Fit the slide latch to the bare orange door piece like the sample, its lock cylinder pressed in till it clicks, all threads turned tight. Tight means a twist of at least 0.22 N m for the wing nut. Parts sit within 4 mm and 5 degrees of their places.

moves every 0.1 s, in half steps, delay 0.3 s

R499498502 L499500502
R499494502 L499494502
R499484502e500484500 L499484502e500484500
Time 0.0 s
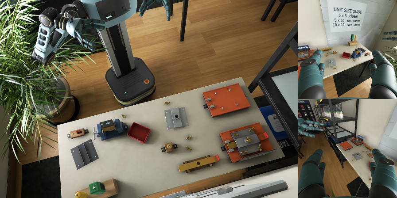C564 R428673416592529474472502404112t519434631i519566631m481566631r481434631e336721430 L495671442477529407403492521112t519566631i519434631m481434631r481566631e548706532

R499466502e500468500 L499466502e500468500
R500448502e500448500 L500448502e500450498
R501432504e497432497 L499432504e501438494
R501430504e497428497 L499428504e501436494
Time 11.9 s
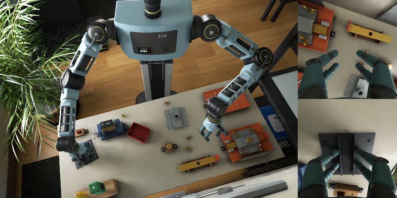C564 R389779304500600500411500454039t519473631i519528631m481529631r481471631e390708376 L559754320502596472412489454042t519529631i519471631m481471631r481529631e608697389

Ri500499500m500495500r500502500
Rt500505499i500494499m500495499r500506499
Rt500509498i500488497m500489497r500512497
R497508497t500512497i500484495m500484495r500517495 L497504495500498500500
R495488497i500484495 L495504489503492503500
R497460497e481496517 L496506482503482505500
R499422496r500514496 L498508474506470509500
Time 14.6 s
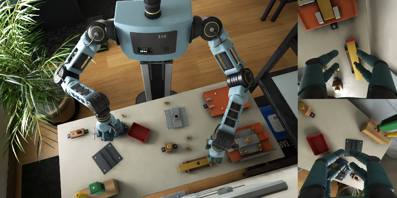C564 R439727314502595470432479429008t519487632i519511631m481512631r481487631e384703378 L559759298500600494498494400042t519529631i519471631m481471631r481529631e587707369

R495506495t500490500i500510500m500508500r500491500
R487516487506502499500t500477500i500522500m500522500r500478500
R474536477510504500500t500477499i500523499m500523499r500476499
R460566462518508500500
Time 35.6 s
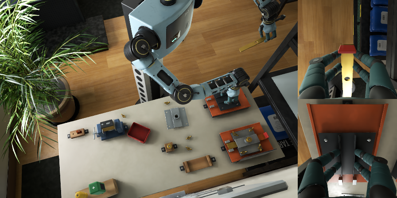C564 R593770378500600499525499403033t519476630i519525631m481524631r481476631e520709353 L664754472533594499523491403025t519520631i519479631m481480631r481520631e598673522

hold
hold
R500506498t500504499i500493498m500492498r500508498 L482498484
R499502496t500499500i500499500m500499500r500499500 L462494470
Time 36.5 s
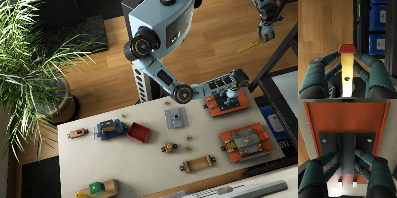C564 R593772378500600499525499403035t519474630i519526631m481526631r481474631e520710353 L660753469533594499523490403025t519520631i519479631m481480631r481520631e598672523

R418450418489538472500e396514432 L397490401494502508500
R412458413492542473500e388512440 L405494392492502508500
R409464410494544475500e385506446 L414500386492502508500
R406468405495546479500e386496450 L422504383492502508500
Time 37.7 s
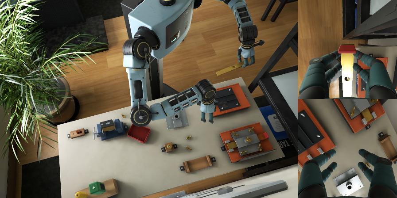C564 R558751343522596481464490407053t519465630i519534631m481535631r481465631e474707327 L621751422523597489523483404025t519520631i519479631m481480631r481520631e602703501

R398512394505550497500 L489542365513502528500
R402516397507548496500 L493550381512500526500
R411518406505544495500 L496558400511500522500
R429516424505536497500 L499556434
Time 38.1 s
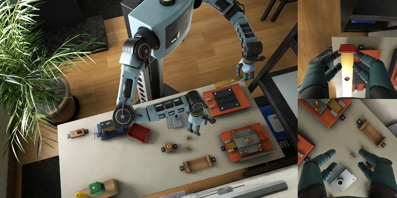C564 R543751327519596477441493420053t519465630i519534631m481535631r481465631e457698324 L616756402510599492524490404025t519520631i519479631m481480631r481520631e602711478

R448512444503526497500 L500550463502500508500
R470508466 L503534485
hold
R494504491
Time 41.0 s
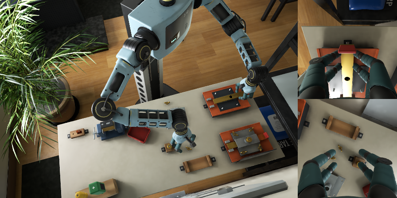C564 R524753308515596476419498442053t519465630i519535631m481535631r481465631e443683324 L615771384498600501524501403025t519520631i519479631m481480631r481520631e598712455

L501504498
hold
hold
hold
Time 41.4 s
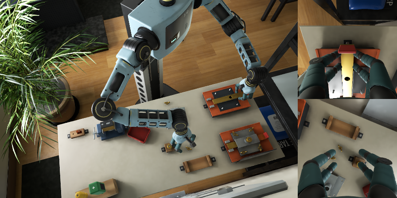C564 R524753308515596476419498442053t519465630i519535631m481535631r481465631e443683324 L615773384498600500524501403025t519520631i519479631m481480631r481520631e598712455

L501502496500500500500t500494498i500510497m500511496r500490497
Lt500500501i500501500m500499500r500499500
Lt500502500i500498500m500498500r500502500
Lt500504500i500496500m500496500r500504500
Lt500506500i500495500m500495500r500506500
Li500495500
Li500497500
hold
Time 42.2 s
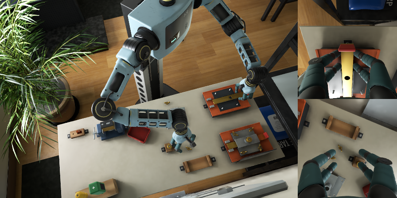C564 R524753308515596476419498442053t519465630i519535631m481535631r481465631e443683324 L615772384499600500524501403029t519522631i519477631m481477631r481523631e598712455

L506500499
L515492501
L530484505500498498500
L547480510
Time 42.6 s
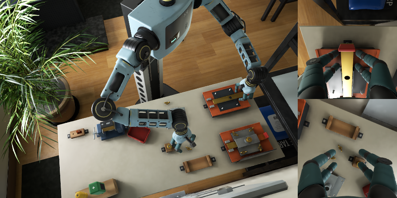C564 R524753308515596476419498442053t519465630i519535631m481535631r481465631e443683324 L615772384499600500524501403038t519527631i519473631m481473631r481527631e598712455

L549482509
L538490506500498498500
hold
R501504496 L508500498
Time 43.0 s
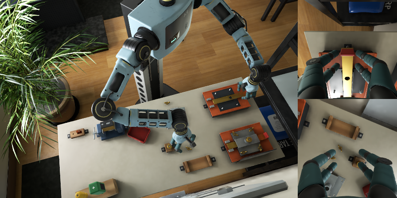C564 R524753308515596476419498442053t519465630i519535631m481535631r481465631e443683324 L620770385499600500524500403038t519527631i519473631m481473631r481527631e599711456

hold
hold
hold
Lt500489500i500511500m500511500r500489500
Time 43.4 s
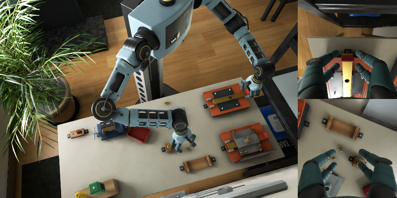C564 R525753308515596476419498442053t519465630i519535631m481535631r481465631e443683324 L623769386500600500525500403038t519527631i519473631m481473631r481527631e601709457

Lt500494498i500508498m500508498r500492498
Lt500496500i500504500m500504500r500496500
Lt500496500i500504500m500505500r500495500
Lt500497501m500503501r500497501
Lt500496500i500504500m500504500r500496500
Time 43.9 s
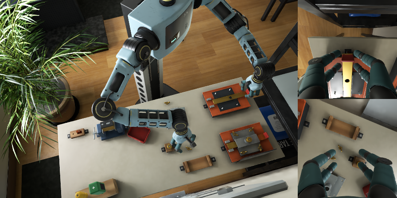C564 R525753308515596476419498442053t519465630i519535631m481535631r481465631e443683324 L623769386500600500525500403026t519520631i519479631m481479631r481521631e601709457

Lt500494498i500508498m500508498r500492498
Lt500486495i500520492m500520492r500480492
L499504494t500496499i500506498m500506498r500494498
L494504493t500504502i500495502m500495502r500505502
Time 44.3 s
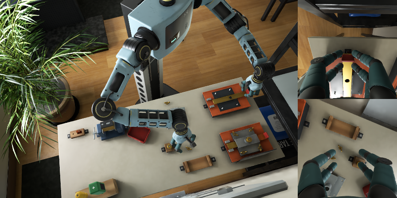C564 R525753308515596476419498442053t519465630i519535631m481535631r481465631e443683324 L623769386500600500525500403019t519517631i519482631m481483631r481518631e601709457

L492504494t500508503
L488502493
L488502493
L486502493
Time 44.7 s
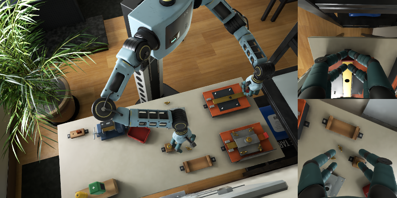C564 R525753308515596476419498442053t519465630i519535631m481535631r481465631e443683324 L623769386500600500525500403004t519511629i519491628m481491628r481509628e600709457

L486504493
L486504491i500499501m500499500
L486504491
L488502491
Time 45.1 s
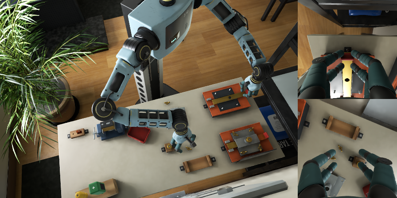C564 R525753308515596476419498442053t519465630i519535631m481535631r481465631e443683324 L621768386500600500525500403015t519516631i519484631m481485631r481516631e600710457

L488502493
L488502493
L486504493
L486504493
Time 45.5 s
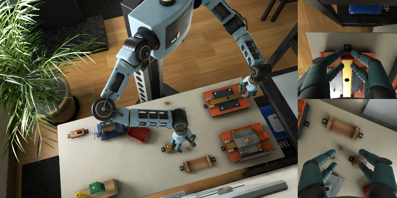C564 R525753308515596476419498442053t519465630i519535631m481535631r481465631e443683324 L619768385500600500525500403016t519516631i519484631m481484631r481516631e600710457

L488504493
Li500500499
hold
hold
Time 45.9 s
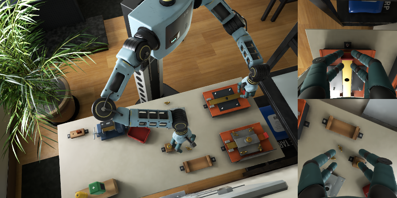C564 R525753308515596476419498442053t519465630i519535631m481535631r481465631e443683324 L617768384500600500525500403016t519516631i519483632m481484631r481516631e599711456

hold
R498506517502506500500 L503498497t500506500i500494500m500494500r500506500
R495506540503512497500 L506492499t500512500i500489500m500488500r500512500
R492510572507520494500 L506478499
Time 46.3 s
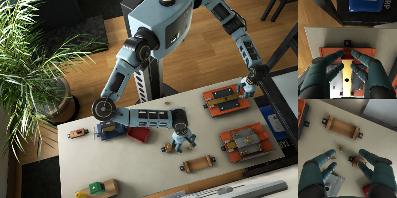C564 R525753308515596476419498442053t519465630i519535631m481535631r481465631e443683324 L616769384500600500525500403016t519516631i519484631m481484631r481516631e599711456

R491512594509528494500 L504464501m500493500
R489516611513534495500 L504452509497500497500t500502500
R489520620518536498500 L504446526492498492500
R486526618523536503500 L508444554484496483500e516506605
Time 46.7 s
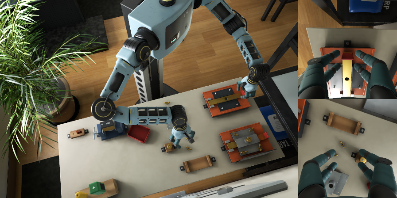C564 R524754313515596476416500446053t519465630i519535631m481535631r481465631e442683325 L616767384500600500525500403034t519526631i519475631m481475631r481524631e599710457

R488532616526536506500 L511442582478494476500
R490538607527534512500 L513444608475492473500
R490546599528532514500 L514446622478490474500
R493556584526526515500 L512454624483490481500
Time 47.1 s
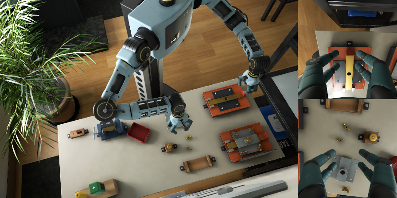C564 R522757334512598483407505465053t519465630i519535631m481535631r481465631e442686326 L617758389505600494526493404039t519528631i519473631m481473631r481528631e602710463

R493562567522522513500 L512462616491490488500
R495560542 L511474592
R497552521 L509484566500494498500
R499536506 L507492537
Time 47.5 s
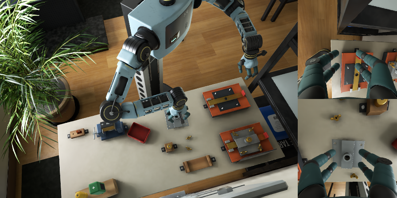C564 R520764350503600495402502481053t519465630i519535631m481535631r481465631e445696328 L620749408519597483529478407039t519528631i519473631m481473631r481528631e603708487

R500520500
hold
hold
hold
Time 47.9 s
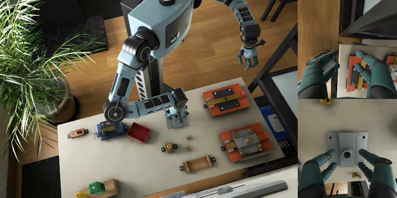C564 R520771354500600500401500486053t519465630i519535631m481535631r481465631e447702331 L621746419521596482532476408039t519528631i519473631m481473631r481528631e602702501

R501512496
R501520496
R501530496
R501536498
R501538498
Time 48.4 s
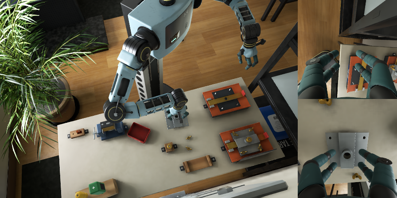C564 R520772354500600499401500486053t519465630i519535631m481535631r481465631e447703331 L621746419521596482532476408039t519528631i519473631m481473631r481528631e602701502

R501536498
R499530496
R500524498
R499516496
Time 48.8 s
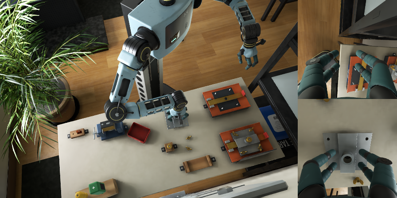C564 R520777354500600500401500486053t519465630i519535631m481535631r481465631e448704332 L621746419521596482532476408039t519528631i519473631m481473631r481528631e602701502

hold
hold
hold
Rt500505500i500495500m500495500r500505500 Lt500498500i500503500m500503500r500497500
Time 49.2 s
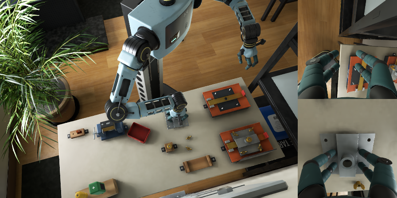C564 R520780354500600500401500486053t519465630i519535631m481535631r481465631e448706333 L621746419521596482532476408039t519528631i519473631m481473631r481528631e602701502

Lt500494498i500508498m500509498r500491498
Lt500498500i500503500m500503500r500497500
Rt500504500i500495500m500495500r500505500 Lt500494499i500508499m500509498r500491498
Rt500499500i500495500m500495500 Lt500501501i500498501m500498501r500502501
Rr500504500
